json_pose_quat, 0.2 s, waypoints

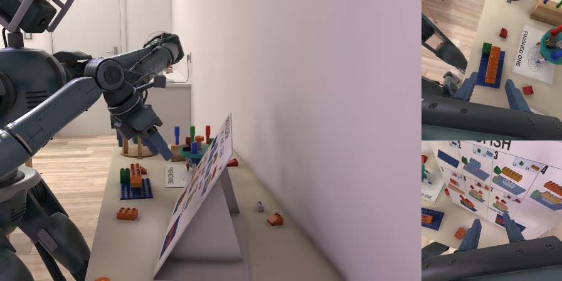R 485 -131 226, 36 45 -82, 78 -62 0, 45. L 295 123 171, -22 46 -86, 90 44 1, 57. Base. Camera 826 -962 473, -26 94 -24, 96 27 2
{"right": {"position": [0.485, -0.131, 0.226], "rotation": [0.133, -0.858, -0.414, -0.273], "gripper": 0.045}, "left": {"position": [0.295, 0.123, 0.171], "rotation": [0.223, -0.508, -0.819, -0.143], "gripper": 0.057}, "base": [0.000, 0.000, 0.000]}

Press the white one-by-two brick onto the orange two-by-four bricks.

{"right": {"position": [0.485, -0.131, 0.225], "rotation": [0.134, -0.856, -0.417, -0.273]}, "left": {"position": [0.294, 0.124, 0.171], "rotation": [0.224, -0.509, -0.819, -0.141]}, "base": [0.019, -0.048, -0.015]}
